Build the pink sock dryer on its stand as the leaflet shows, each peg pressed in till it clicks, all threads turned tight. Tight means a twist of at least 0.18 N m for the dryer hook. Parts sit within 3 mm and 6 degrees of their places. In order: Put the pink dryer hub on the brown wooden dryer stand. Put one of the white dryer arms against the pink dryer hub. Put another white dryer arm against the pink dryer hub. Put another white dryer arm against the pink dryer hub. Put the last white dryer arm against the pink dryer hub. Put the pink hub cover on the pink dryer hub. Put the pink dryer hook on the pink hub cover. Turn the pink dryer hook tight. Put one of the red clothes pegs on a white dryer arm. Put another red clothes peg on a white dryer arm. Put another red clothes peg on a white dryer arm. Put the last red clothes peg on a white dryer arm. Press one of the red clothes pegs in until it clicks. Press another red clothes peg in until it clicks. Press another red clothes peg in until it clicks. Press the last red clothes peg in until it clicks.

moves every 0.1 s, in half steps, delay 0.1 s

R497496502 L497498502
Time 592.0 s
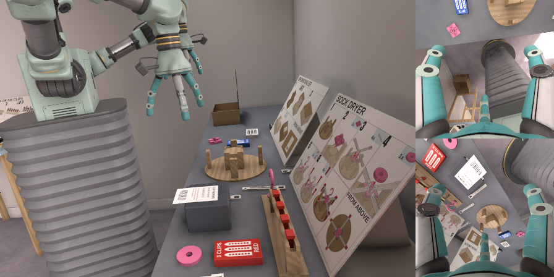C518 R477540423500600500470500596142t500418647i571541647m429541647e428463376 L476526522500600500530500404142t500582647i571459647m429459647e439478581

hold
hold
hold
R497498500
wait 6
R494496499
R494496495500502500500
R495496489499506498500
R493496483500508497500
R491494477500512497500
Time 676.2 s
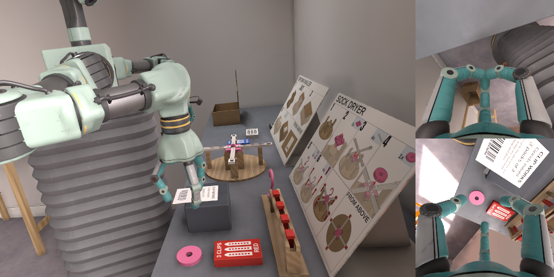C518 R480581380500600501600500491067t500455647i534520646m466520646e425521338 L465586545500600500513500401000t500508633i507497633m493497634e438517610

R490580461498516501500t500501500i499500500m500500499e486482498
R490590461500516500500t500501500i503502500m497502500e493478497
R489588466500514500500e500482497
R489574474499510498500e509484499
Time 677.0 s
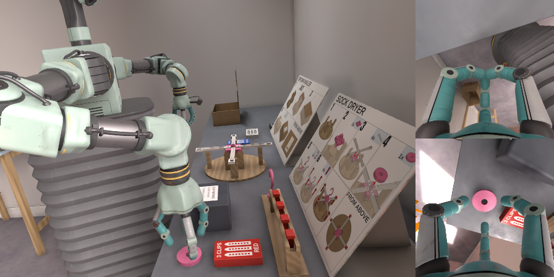C518 R477602371500600500598500480066t500459647i536521646m465520646e421516337 L465586545500600500513500401000t500508633i507497633m493497634e438517610

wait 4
R500496503
hold
hold
hold
R495512503
R495528503
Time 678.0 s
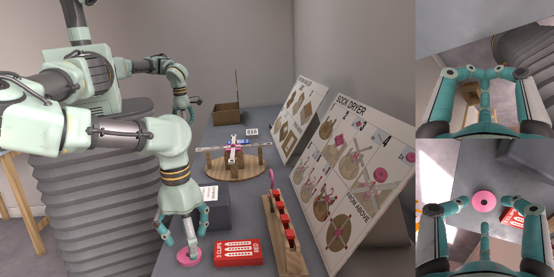C518 R478602371500600500598500480066t500459647i536521646m465520646e422516337 L465586545500600500513500401000t500508633i507497633m493497634e438517610

R495540503501502502500e532492500
R495540503e537486501
R496530501
hold
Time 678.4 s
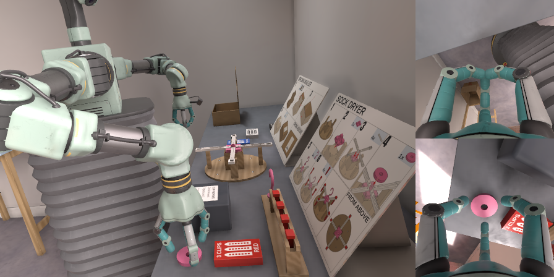C518 R477607371500600500598500479066t500459647i536521646m465520646e425515337 L465586545500600500513500401000t500508633i507497633m493497634e438517610

hold
Rt500504500i497498500m503498500
Rt500505500i496498500m504498500
Rt500505500
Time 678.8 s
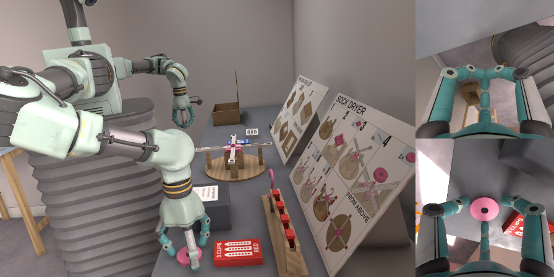C518 R477609371500600500598500479065t500460647i536521646m465521646e427514337 L465586546500600500513500401000t500508633i507497633m493497634e438517610

Rt500505500i496498500m504498500
Rt500505500i496498500m504498500
Rt500505500i496498500m504498500
Rt500505500i496498500m504498500
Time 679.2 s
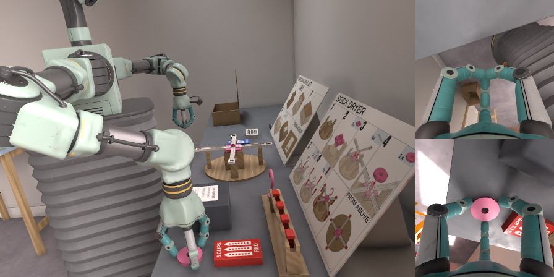C518 R477609371500600500598500479056t500467647i532519646m467519646e427514337 L465586545500600500513500401000t500508633i507497633m493497634e438517610

Rt500505500i496498500m504498500
Rt500502500i498498500m502498500
Rt500505498i494496498m506496498
Ri493495498m507495498
Rt500506498i492495498m508495498
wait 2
R497488502
R497476502
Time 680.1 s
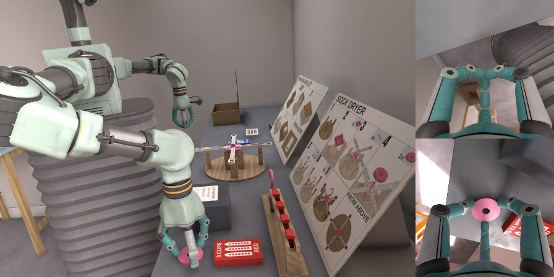C518 R477609372500600500598500479050t500470647i529517646m469518646e427514337 L465586545500600500513500401000t500508633i507497633m493497634e438517610

R500452510
R503432518
R505414528
R508404536500502500500
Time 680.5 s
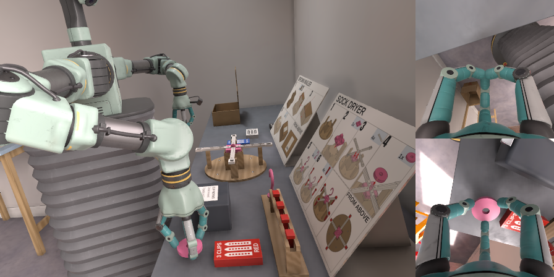C518 R477602373500600500598500479050t500470647i529517646m470518646e425513337 L465586545500600500513500401000t500508633i507497633m493497634e438517610

R509410537e506496501
R510420539500504500500e513502501
R516424550
R520422569500504500500 Lm504501497
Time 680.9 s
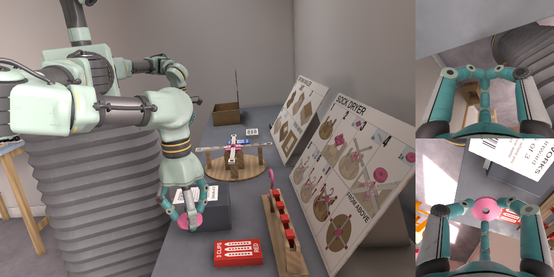C518 R479589379500600500597500477050t500470647i529517646m470518646e425512337 L465586546500600500513500401000t500508633i507497633m493497634e438517610

R530424599500504500500
R538432627500506500500
R546450649500506500500
R548466659500506500500
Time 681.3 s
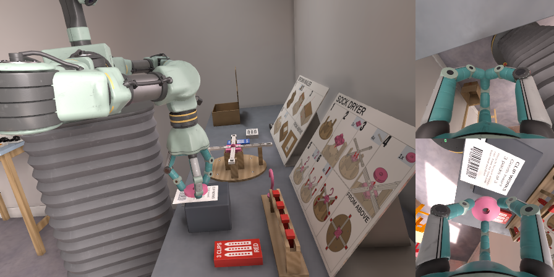C518 R484578394500600501597500475050t500470647i529517646m470518646e437512339 L465586545500600500513500401000t500508633i507496633m493497633e438517610

R549480664500506500500
R548488665500506500500
R547494667500506500500e684500622 Le500502500
R547496667500506500500e670500637
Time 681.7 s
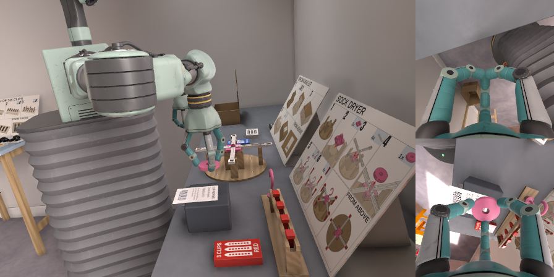C518 R493575418500600500596500472050t500470647i529517646m470518646e467513350 L465586545500600500513500401000t500508633i507496633m493497633e438517610

R550496668502506499500e651498645
R550496668502506499500e633502654
R550496668e615510659
R549498666503504500500e598508663 Lm505501497
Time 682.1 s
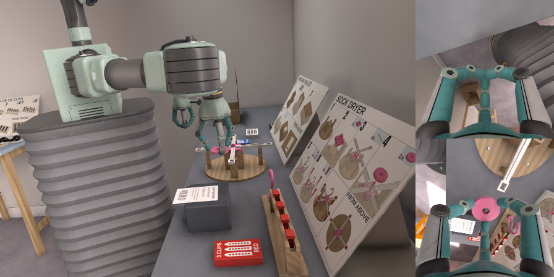C518 R501575444500600500595500469050t500470647i529517646m470518646e492513371 L465586546500600500513500401000t500508633i507496633m493497633e438517610

R546500663503506500500e580508659
R545504654e564508653
R540504633502504499500e546512631
R532508607502504499500
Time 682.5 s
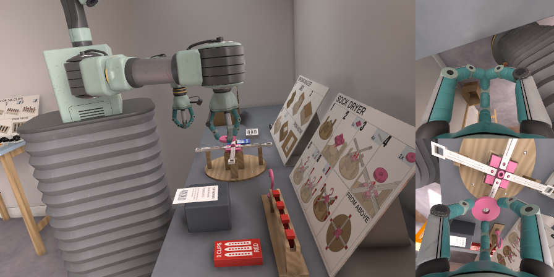C518 R509576469499600500594501466050t500470647i529517646m470518646e506514396 L465586546500600500513500401000t500508633i507496633m493497633e438517610

R520516574
R512526545
R506538525
R504542512
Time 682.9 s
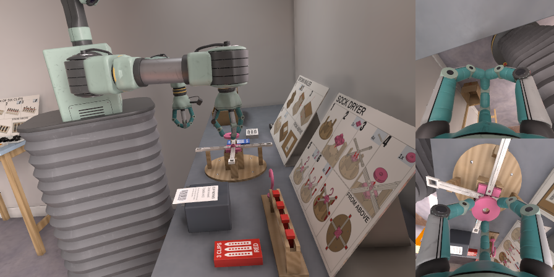C518 R512579481499600501594501465050t500470647i529517646m470518646e510516410 L465586546500600500513500401000t500508633i507496633m493497633e438517610

R501534504
hold
hold
R497500500
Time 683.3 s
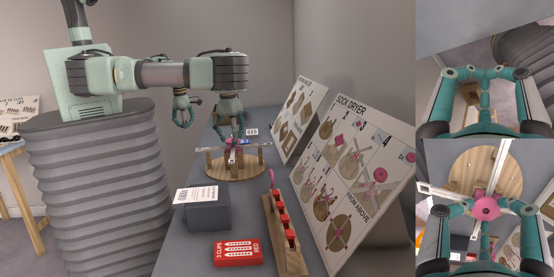C518 R513584483499600501594501465050t500470647i529517646m470518646e510519412 L465586546500600500513500401000t500508633i507496633m493497633e438517610

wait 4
R498498497
Lm505502497
hold
R498498497
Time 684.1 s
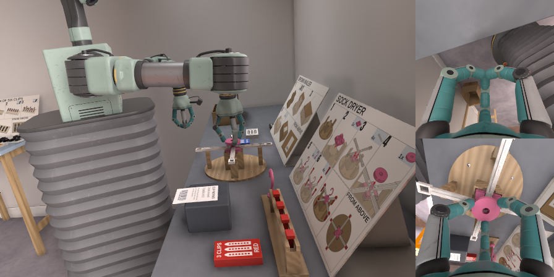C518 R513584482499600501594501465050t500470647i529517646m470518646e510520412 L465586546500600500513500401000t500508633i507496633m493497633e438517610

hold
hold
R499502498499500498500
R498506497498500497500
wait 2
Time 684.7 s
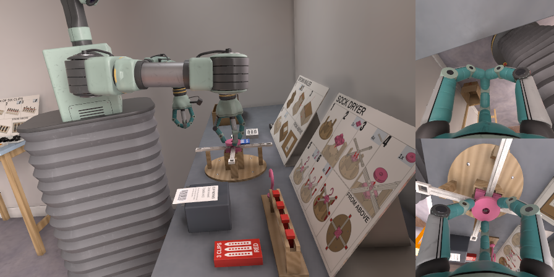C518 R513585482500600500594500465050t500470647i529517646m470518646e510520412 L465586546500600500513500401000t500508633i507497633m493497634e438517610

R497504500
R497508500
hold
hold
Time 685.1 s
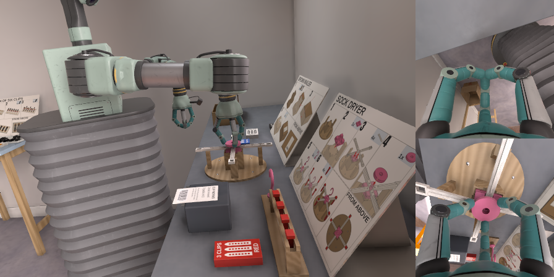C518 R513586482501600500594499465050t500470647i529517646m470518646e510520412 L465586546500600500513500401000t500508633i507497633m493497634e438517610

hold
hold
R499504498
R499508498
R499508498
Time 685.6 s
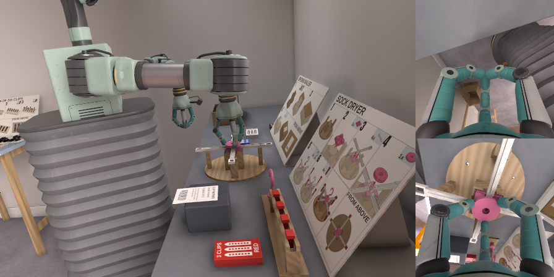C518 R513587482501600500594499465050t500470647i529517646m470518646e510521412 L465586546500600500513500401000t500508633i507497633m493497634e438517610

Rt500504499i494497498m505497499
Rt500502500i498499500m502499500
Rt500499500i501500500m499500500
Rt500498500i502501500m498501500
Rt500496500i503502500m497502500
Rt500495500i504502500m496502500
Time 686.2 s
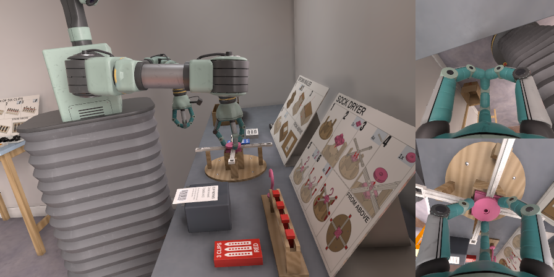C518 R513588482501600500594500465053t500469647i531518647m468519646e510521412 L465586546500600500513500401000t500508633i507497633m493497634e438517610

Rt500491500m495503500
Rt500491500i502501500m494503500
Rt500492500m495503500
Rt500495500m496502500
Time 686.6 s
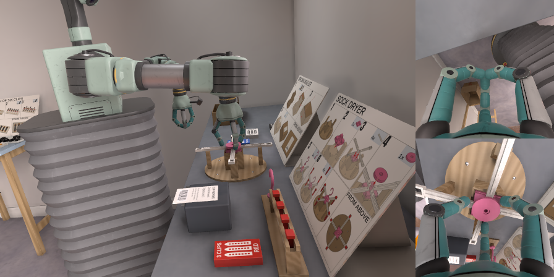C518 R513588482500600500594500465065t500460646i534520647m464521646e510521412 L465586546500600500513500401000t500508633i507497633m493497634e438517610

Rt500499500
Rt500502500m498501501
Rt500503500
Rt500503500
hold
Rm499500501
hold
R499498498
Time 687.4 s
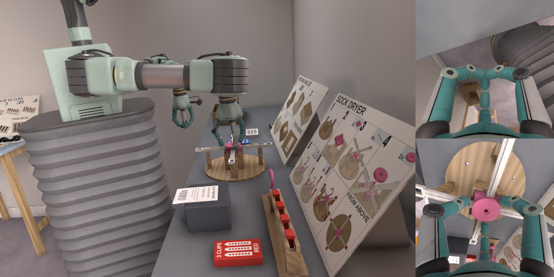C518 R513588482501600500594499465066t500460647i534520647m462522647e510521412 L465586546500600500513500401000t500508633i507497633m493497634e438517610

R499486498
R499474496500502500500m499500500
R503462483500508500500m501499500
R509460464500516500500t500503500i498499500m504498499
R518462429500530500500m505498499
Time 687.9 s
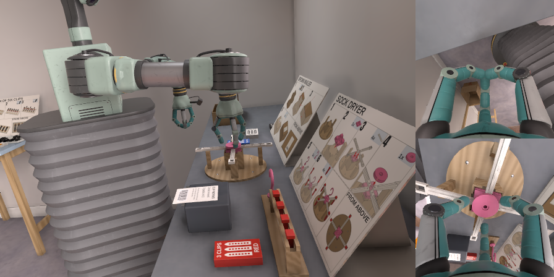C518 R513584481501600500593499463066t500460647i534520647m462522647e510519412 L465586546500600500513500401000t500508633i507497633m493497634e438517610

R528468397502544499500t500502500m505498500
R539474365502558499500t500501500i498499500m502499500
R544478344500568500500t500505499i494496499m506497499
R548482332501572502500t500501500i500499500m502499500
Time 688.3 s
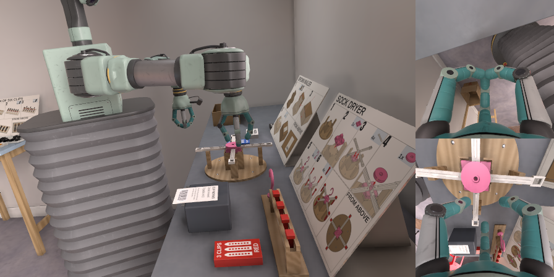C518 R518580466501600500582499442059t500463647i532519647m466520647e507517399 L465586546500600500513500401000t500508633i507497633m493497634e438517610

R548484329500574500500t500499500i501500500
R548488329500574500500 Lm505501497
R546490333498574501500
R544496347498568501500
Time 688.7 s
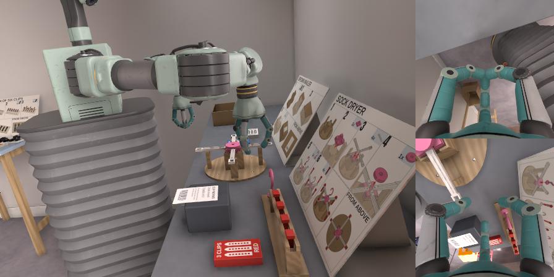C518 R526578439501600500553500415057t500463646i532518646m468519647e496515378 L465586546500600500513500401000t500508633i507496633m493497634e438517610

R538500366498560501500
R528508397499546498500
R520514427499532498500
R511512456499518498500
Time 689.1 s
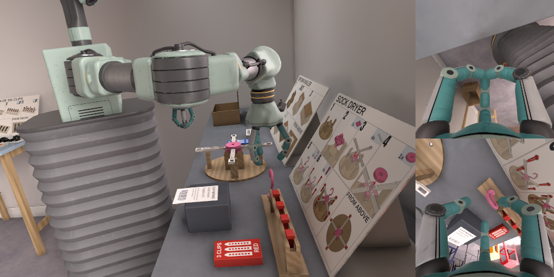C518 R532578419500600500524500403057t500463646i532518646m468519647e487515366 L465586545500600500513500401000t500508633i507496633m493497634e438517610

hold
R500502493
hold
hold
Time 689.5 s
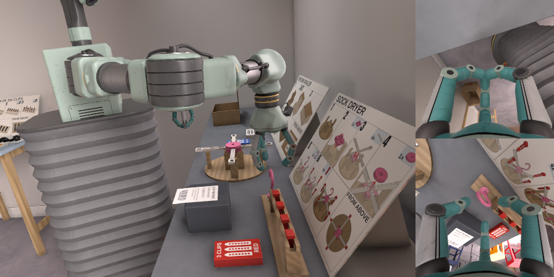C518 R533580415500600500519500402057t500463646i532518646m468519647e485516364 L465586546500600500513500401000t500508633i507496633m493497634e438517610

hold
hold
hold
R497496502
R498496504
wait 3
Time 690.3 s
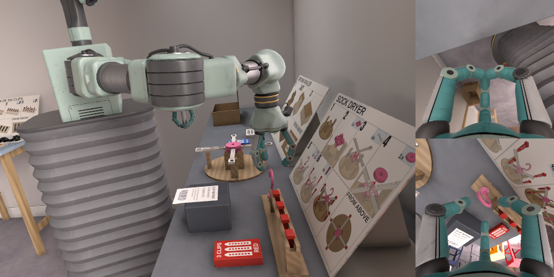C518 R533580415500600500519500402057t500463646i532518646m468519647e485516364 L465586545500600500513500401000t500508633i507496633m493497634e438517610

hold
R498524501
R500554503501502502500
R500580503
R500592503
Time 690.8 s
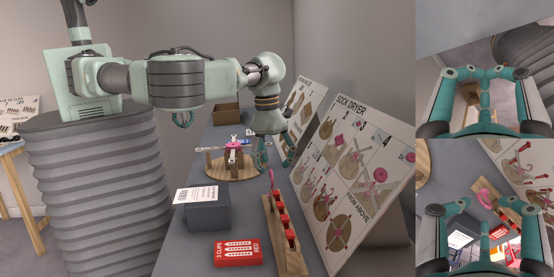C518 R533583415500600500519500402057t500463646i532518646m468519647e485517364 L465586546500600500513500401000t500508633i507496633m493497634e438517610

R498588501
R496578501
R496552501
R496528501
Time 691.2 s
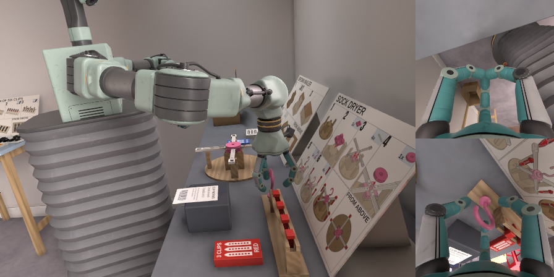C518 R534597416499600500518500402057t500463646i532518646m468519647e486523366 L465586545500600500513500401000t500508633i507496633m493497634e438517610

hold
Rt500504500i497498500m503498500
Rt500511500i490495500m510494500
Rt500511500i490495500m510494500
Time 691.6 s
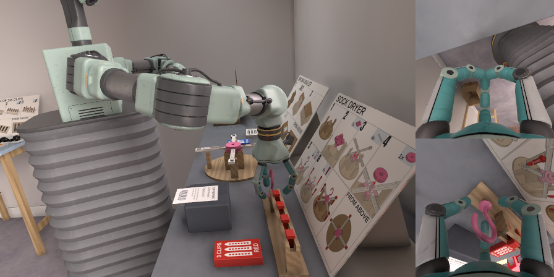C518 R533601416499600500518500402056t500464646i531518646m469518647e486525366 L465586545500600500513500401000t500508633i507496633m493497634e438517610

Rt500512500i490494500m510494500
Rt500512500i490494500m511494500
Rt500502499i498498499m503498499
Rt500505498i493496497m508495497
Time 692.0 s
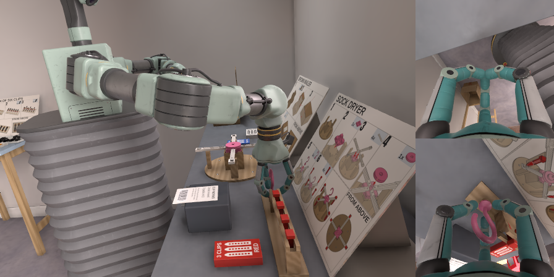C518 R533601416499600500518500402028t500479647i520511647m480511647e486525366 L465586546500600500513500401000t500508633i507496633m493497634e438517610

Rt500501500i498499500m501499500
Rt500504500i496498499m504497499
Rt500505499i494497498m506496498
Rt500501501i499500501m501500501
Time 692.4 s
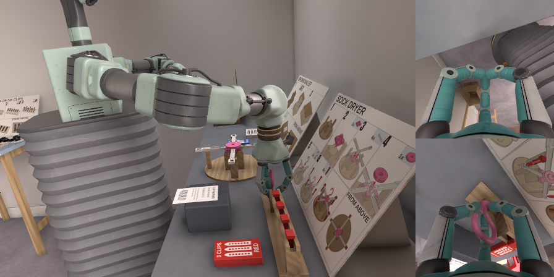C518 R533601416499600500518500402019t500483646i515509646m485508646e486525366 L465586546500600500513500401000t500508633i507496633m493497634e438517610

Rt500500501i500500501m501500500
Rt500503499i496498499m504498498
Rt500500501i500500501m499501501
Rt500503500i499499501m501499501
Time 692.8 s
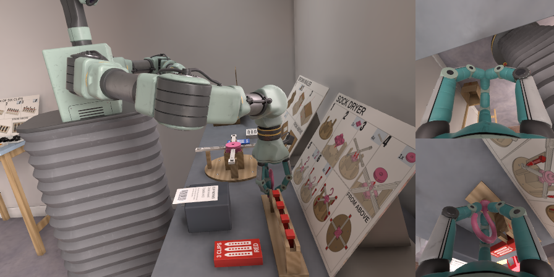C518 R533601416499600500518500402010t500486645i512507645m490506644e486525366 L465586546500600500513500401000t500508633i507496633m493497634e438517610

Rt500503501i499499502m500500502
Rt500505500i497498501m503498501
Rt500504500i496498500m503498500
Rt500505500i495497500m504498500
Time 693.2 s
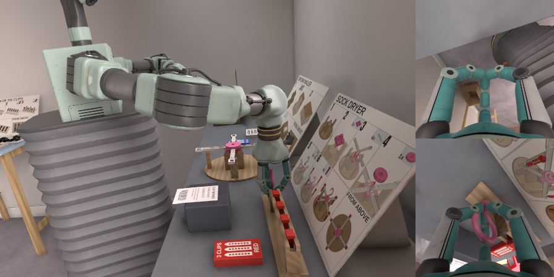C518 R533601416499600500518500402007t500489647i511506647m490506647e486525366 L465586546500600500513500401000t500508633i507496633m493497634e438517610

Rt500501500i498499499m502499499
Rt500503498i494496496m506497497
Rt500506496i490494493m510494494
Rt500507496
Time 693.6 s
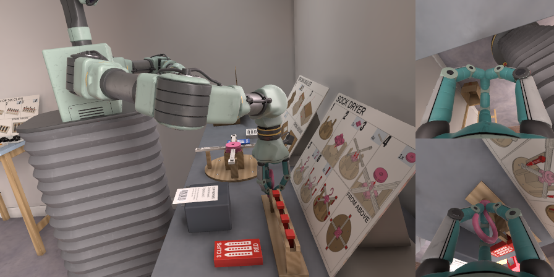C518 R533601416499600500518500402004t500491647i509505647m491505647e486525366 L465586546500600500513500401000t500508633i507496633m493497634e438517610

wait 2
R498484501 Lm505502497
R498470501499498498500
R496460508499494498500
R492458520500486500500
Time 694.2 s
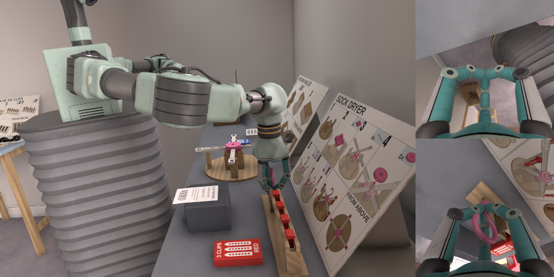C518 R533599416500600500519500402003t500491646i509505646m491505646e486524366 L465586545500600500513500401000t500508633i507497633m493497634e438517610

R483454546500470500500
R476450573500452500500
R468446603500432500500
R461446625500418500500
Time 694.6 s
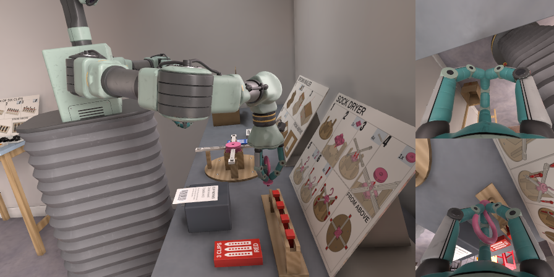C518 R531592423500600500535500406003t500491646i509505646m491505646e487522367 L465586545500600500513500401000t500508633i507497633m493497634e438517610

R456448639499408498500
R454450643499404498500
R452450644499402498500
R452452644500402500500
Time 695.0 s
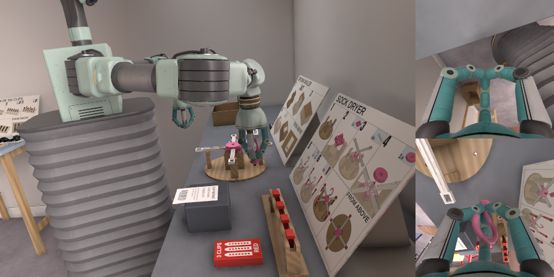C518 R525584444501600500574499433003t500491646i509505646m491505646e496518378 L465586546500600500513500401000t500508633i507497633m493497634e438517610

R452452644500402500500e559472618
R454456643500404500500e553474624
R457464633500410500500
R461472618499420498500
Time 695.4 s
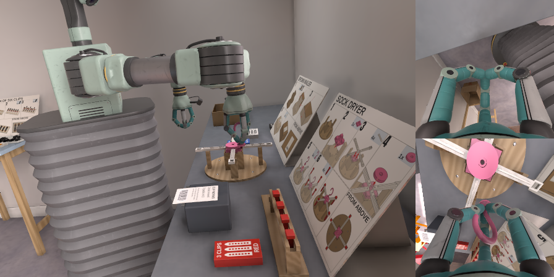C518 R518578466501600500598499479003t500491646i509505646m491505646e505513395 L465586546500600500513500401000t500508633i507497633m493497634e438517610

R468488591499438498500
R477498565500454500500 Lm505501497
R485504538
R493502517
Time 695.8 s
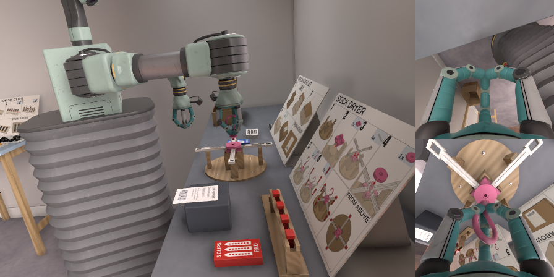C518 R514576481502600499599499513003t500491646i509505646m491505646e510510410 L465586546500600500513500401000t500508633i507497633m493497634e438517610

hold
R497498500502498499500
hold
R499498498
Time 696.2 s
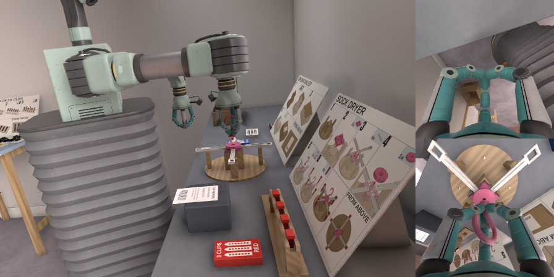C518 R513576482501600500599499517003t500491646i509505646m491505646e510510412 L465586546500600500513500401000t500508633i507497633m493497634e438517610

R499500498
R499512498499500498500
R498524497498500497500
R496524498
hold
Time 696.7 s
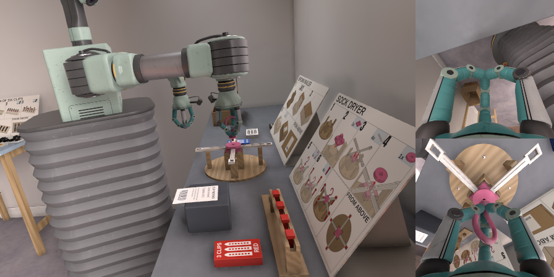C518 R514578482502600500599498517003t500491646i509505646m491505646e510511412 L465586546500600500513500401000t500508633i507497633m493497634e438517610

hold
hold
hold
Ri492496495m510495494
hold
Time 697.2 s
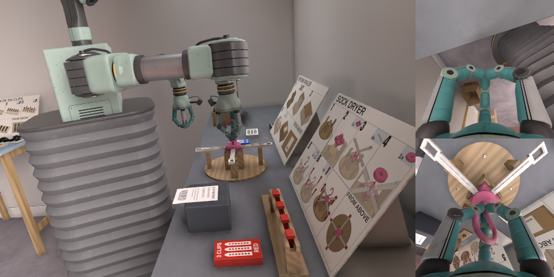C518 R513580482503600499599497517003t500491646i509505646m491505646e510512413 L465586546500600500513500401000t500508633i507497633m493497634e438517610

R499498496
hold
hold
hold
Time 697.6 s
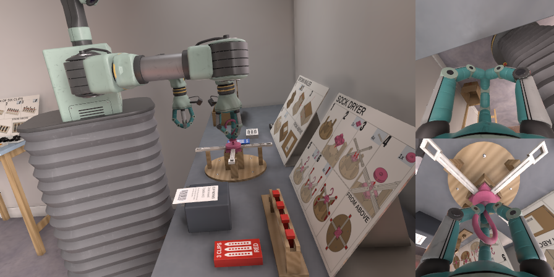C518 R513580482503600499599497517003t500491646i509505646m492505646e510512412 L465586546500600500513500401000t500508633i507497633m493497634e438517610

hold
hold
R497498500
R497498500500502500500
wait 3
